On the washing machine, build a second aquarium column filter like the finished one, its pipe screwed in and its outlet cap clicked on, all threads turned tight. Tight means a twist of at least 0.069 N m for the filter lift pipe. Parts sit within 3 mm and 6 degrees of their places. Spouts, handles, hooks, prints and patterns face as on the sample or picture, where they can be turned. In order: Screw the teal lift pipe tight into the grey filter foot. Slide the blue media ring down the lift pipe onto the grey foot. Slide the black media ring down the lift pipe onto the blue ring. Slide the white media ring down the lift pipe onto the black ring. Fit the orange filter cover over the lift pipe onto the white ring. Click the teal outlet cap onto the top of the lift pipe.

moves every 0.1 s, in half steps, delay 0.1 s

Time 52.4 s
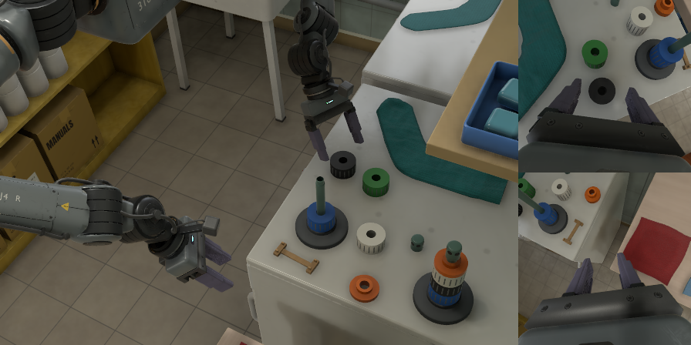C549 R465750407553585505509500400046e371645380 L524770496529582451413500450081e522689605

hold
L502514498
L502528496
L502542494
L504550492500500500471
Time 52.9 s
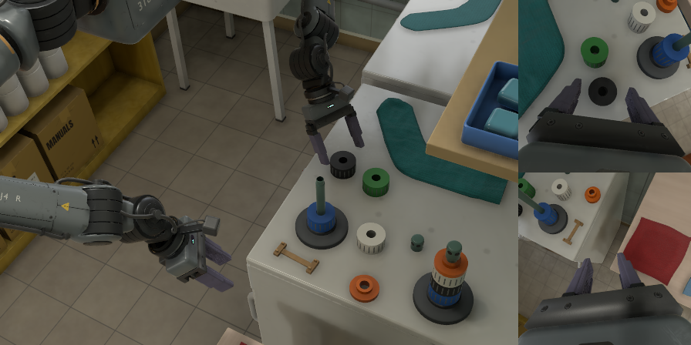C549 R465750407553585505509500400046e371645380 L524774495528582450413500451081e522690604

L506546494
L504534496
L502516498
L500504500
hold
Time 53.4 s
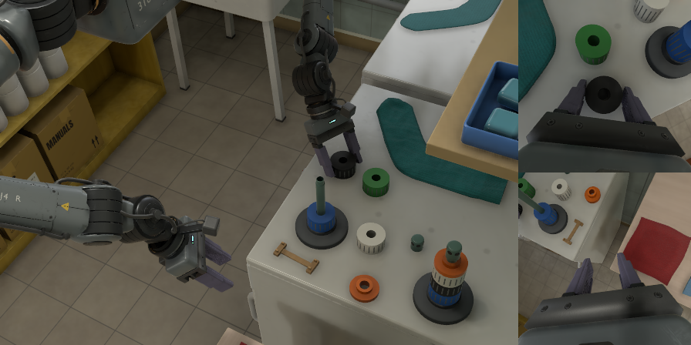C549 R465750407553585505509500400046e371645380 L525783494528582451413500451058e520695600

hold
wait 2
L500486500
L500470500
L500444498500504500500
L498420494500506500500
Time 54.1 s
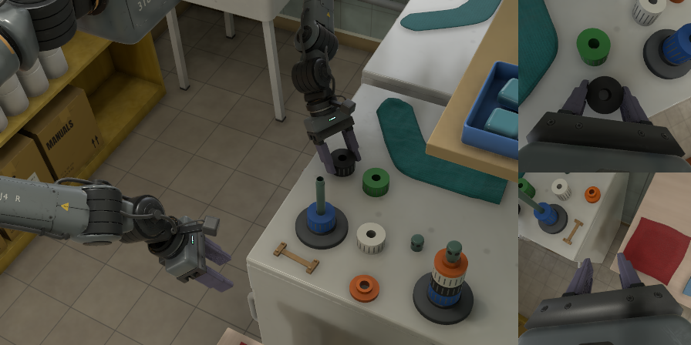C549 R465750407553585505509500400046e371645380 L525780494528582451413500450057e521693601

L491410476500506502500
L482412453500508502500
L475422431500508500500
L471432419500508500500
L469438413500508500500
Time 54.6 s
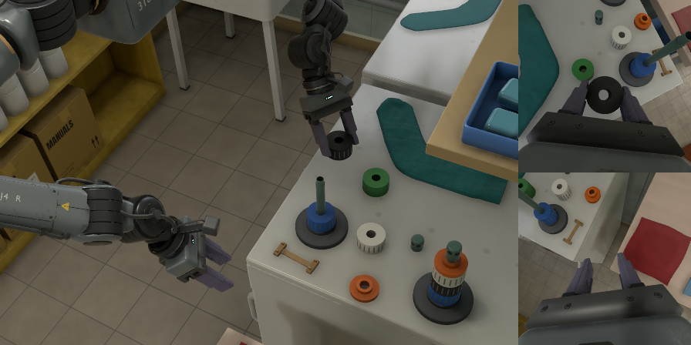C549 R465750407553585505509500400046e371645380 L522758485525582449410500456057e526690597

L469440415502506500500
L469440415502506500500
L471444417500506500500
L475468429500506500500
L478494447502506500500
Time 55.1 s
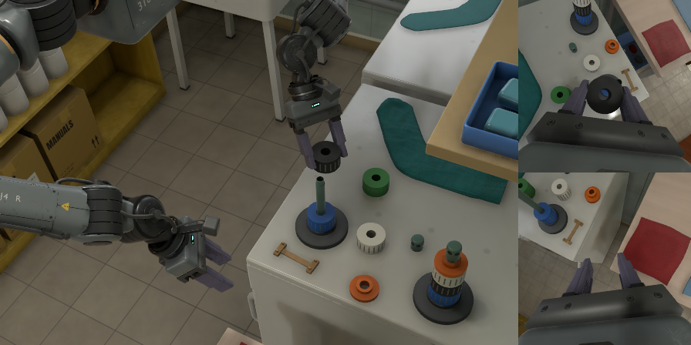C549 R465750407553585505509500400046e371645380 L513741461522582447407500462057e528697568

L487508472
L496510492
L500506500
hold
L500502500
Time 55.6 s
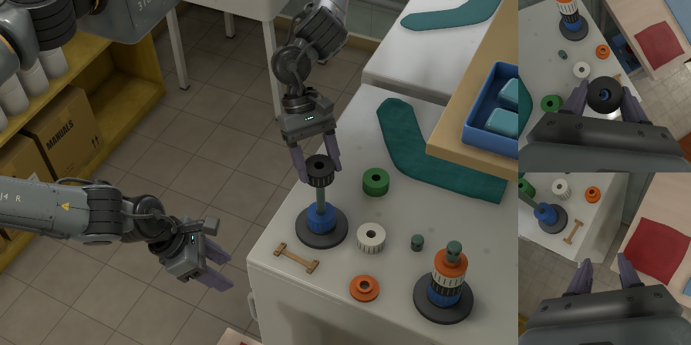C549 R465750407553585505509500400046e371645380 L510741454520583447407500464057e527698559

hold
hold
L502504502
L502508502
L500518502
